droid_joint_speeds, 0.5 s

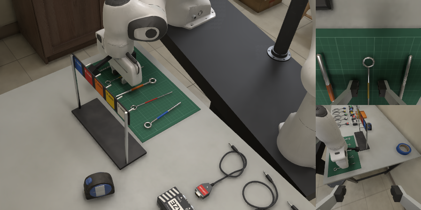R joints -10 -1 -1 131 58 68 54, 571 -322 261, 12 77 -63, 99 -14 3, 80. L joints -92 -42 142 114 40 38 33, 444 -98 15, 1 0 -100, 15 -99 0, 34. Camera 786 697 852, -35 -56 -75, -88 47 6

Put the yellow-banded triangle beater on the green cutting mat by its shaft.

[0.00, 0.00, 0.00, 0.00, 0.00, 0.00, 0.00, 0.00, 0.03, 0.06, -0.04, 0.04, -0.01, 0.00, 0.00, 0.50]
